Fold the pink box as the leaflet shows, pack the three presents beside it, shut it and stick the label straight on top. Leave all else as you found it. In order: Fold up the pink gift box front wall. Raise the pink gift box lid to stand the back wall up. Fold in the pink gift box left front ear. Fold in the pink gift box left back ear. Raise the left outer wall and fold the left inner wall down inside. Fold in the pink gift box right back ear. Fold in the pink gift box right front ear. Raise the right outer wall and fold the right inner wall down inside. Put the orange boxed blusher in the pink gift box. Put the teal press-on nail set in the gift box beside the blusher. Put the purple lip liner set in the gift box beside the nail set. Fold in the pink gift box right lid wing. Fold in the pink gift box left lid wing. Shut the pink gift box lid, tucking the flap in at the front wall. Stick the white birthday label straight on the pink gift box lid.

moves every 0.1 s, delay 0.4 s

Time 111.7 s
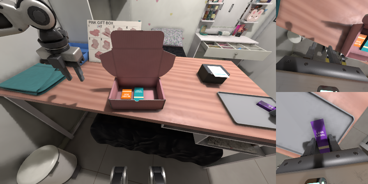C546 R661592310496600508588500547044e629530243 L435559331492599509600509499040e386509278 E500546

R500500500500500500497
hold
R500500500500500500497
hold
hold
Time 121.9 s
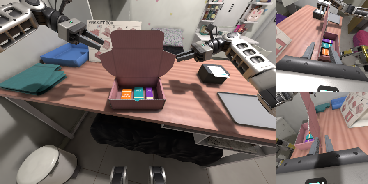C546 R548551364406535503502499600020e599546292 L464533357587550499498501400046e394524291 E500546

R496501500 L515508500
L507504500
hold
hold
R500500500 L499499500500499500460
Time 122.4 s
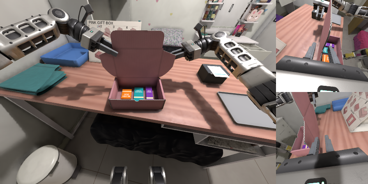C546 R538551366406534502502499600020e595546294 L479541357587550499498501400040e399527295 E500546

hold
hold
hold
hold
hold
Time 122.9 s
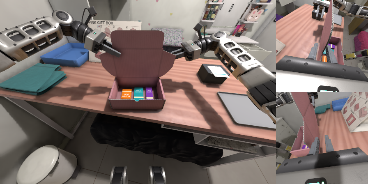C546 R538551366406534503502499600020e596546294 L481542357587550499499501400013e399527295 E500546

hold
hold
hold
L501499501
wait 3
R502500490 L500502500
R503500480500499500504 L500504500
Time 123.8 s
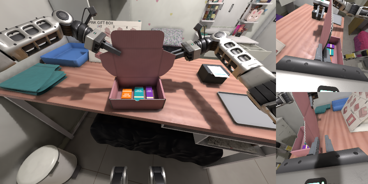C546 R538551366406534503502499600020e596546294 L481542357587550499498501400002e399527295 E500546

R500500476
R492500478500500500514
R484501482
R479501487500499500508
R474501492e499502500
R473501495500500500494
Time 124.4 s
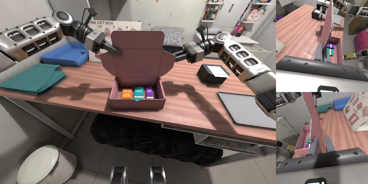C546 R538551358406534503502499600036e603550287 L481542356587550498497501400002e399527295 E500546

R473501499
R474500504500500500475
R476500510
R477500511500499501484
R486500509
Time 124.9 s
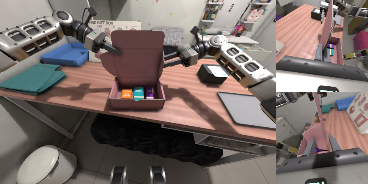C546 R528551353406535502502498600040e603551286 L481542357587550499498501400002e399527295 E500546

hold
hold
hold
R497502501500501500500 L504502499500500500534
R499504501500500500500 L498500500
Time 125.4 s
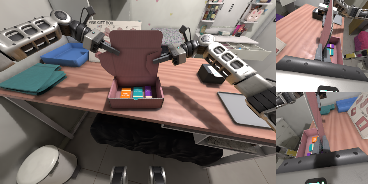C546 R519551357406535501501498600006e597551292 L480542357587550500499501400002e399527295 E500546

R502505501 L479493502500499498500
Re500502499 L463486502500499496500e487497489
L457485501500500496500e487496489
L458486503500500496496e491498493
L463493510500500495500
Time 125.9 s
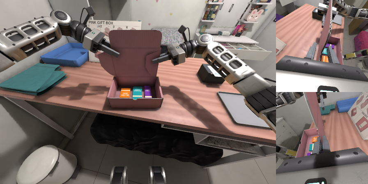C546 R518551357406534501500498600006e596551292 L479541357587550499499501400036e399528295 E500546

L470503518500501495492
L488518524500501496500
L505529525500500496496e526518521
L519534515500500496500
L524534502499500496500
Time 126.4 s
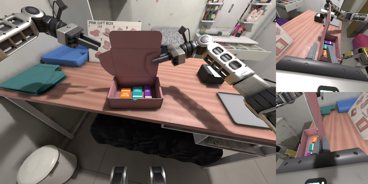C546 R518552357406534501500498600006e596552292 L457536361591542500499502400024e394527291 E500546

L514520489
L502507480
L500500476
L506500477500500500517
L515500480
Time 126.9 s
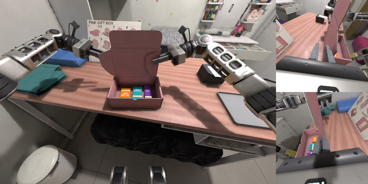C546 R518552357406534501500498600006e596552292 L462551367594535499498501400020e403537297 E500546

L523500484500501500517
L526500490e499499499
L527500494500501500495e503498503
L528500499e508500508
L527501504500500499471e510501509
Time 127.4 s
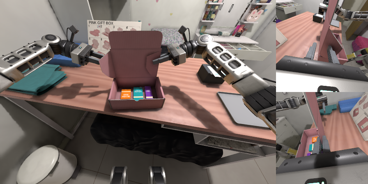C546 R518552356406534497496498600006e595551292 L467551355594535500499501400045e392541288 E500546

L524501509
L523501510499501500492
L515500509499500501485
L511500503500500500500
hold
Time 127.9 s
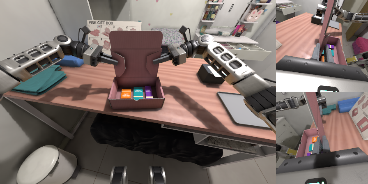C546 R519552356406534499498498600006e596552292 L478551355594534500499502400015e395540290 E500546

hold
hold
R494503498501501499526 L505502501500499500500
R496501495502502499540 L501504500
R511500492502502500539
R532498491e522497483 L499504500
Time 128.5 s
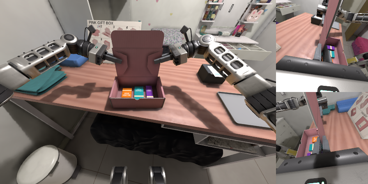C546 R520552357406534500500498600006e597551292 L481551357594534498497501400007e399540294 E500546

R540496493 L499505497503500501500
R538491498500500499490 L499505494507500501500
R525477506499500494500 L499506493509500501500
R510462514499500489490 L499506493509500501500
R496457517499500487500 L499506493509500501500
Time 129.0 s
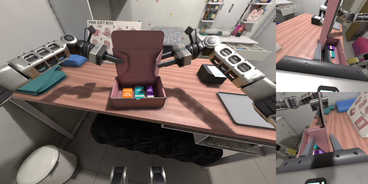C546 R528551353406534503502496600050e604551285 L482552357594534499498503400007e398541293 E500546

R488460516499500486490 L499506494508500500500
R476468512499501486500e473462524 L498506497505500500500
R464477507499501487500e472467519 Le498503497
R456486503500500487500e471472515
R453492500500500487500 L499505501
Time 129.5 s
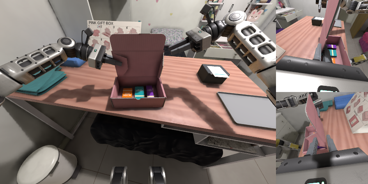C546 R536537357411546503501497600030e601540292 L482552353594534505498518402007e394543289 E500546

R453496496499501487500
R454497491499501487500
R455499486499500487500
R458501482499500488500
R473503476497500492500
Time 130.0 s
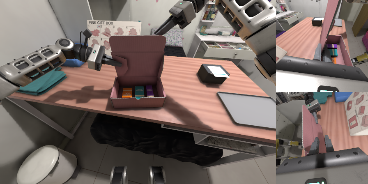C546 R514525360428569502501499600020e581520304 L482552352594533506498523403007e393543288 E500546

R488505472495500496515e503499499
R497514475492500497500
R498521478490499496519
R500528488489499496500
R502530497488499497511
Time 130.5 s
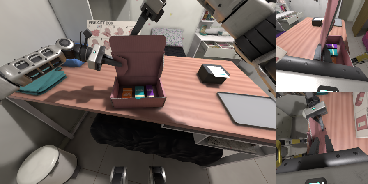C546 R494525350444583499502502600022e571514306 L482552352594533506498524403007e393544288 E500546

R503532505486498496500
R503530508488498495490
R502520507499499497500
R500509505512500499482
R499505503517500500500e521499496
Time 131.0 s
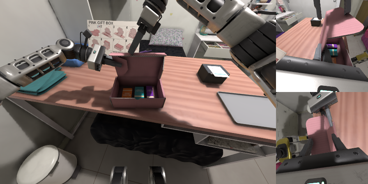C546 R494537344449585483502521598064e568519308 L482552352594533505497524403007e393543288 E500546

R498502501517500500497
R498501501511500500500
L498504502499499501500
hold
hold
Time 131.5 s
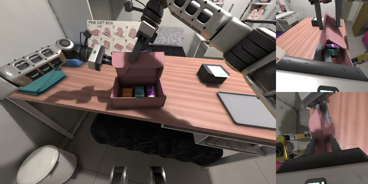C546 R494543346453588489502513599044e570520307 L482552352594533506498524403007e393544288 E500546

R501506495507498498500 L499505496506500501500
R503510488514497497500 L501506489514500501500e489501488
R503513486517498496500 L501508487516500501500
R503513488517500496500 L501508488515500501500
R502514489517501496500 L500509489514501501500
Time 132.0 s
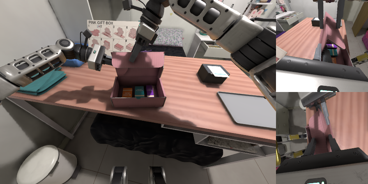C546 R494543346454589499502502600042e573520306 L482552352594533506498525403007e393544288 E500546

R501515489517501497500 L500510489514501501500
R501516490518501497500 L500510489514501500500
R501516491518501497497 L500511490514501500500
R501516492517502497500 L500511490514501501500
R501517492517502497496 L500512490513501501500
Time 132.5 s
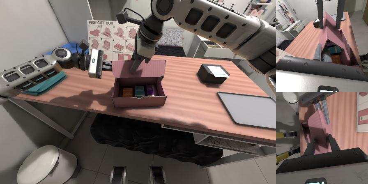C546 R494549337461588526499471596042e582520304 L482555346594530517498553415007e387546280 E500546

R501517493518501497490 L500512490513502501500
R501517494518501497500e495504502 L500512491513502500500e497508489
R501520495518503497506 L500511491513501499500
R500520495517503497508 L500512491513502500500
R500515496513502498500 L500511493511502500500
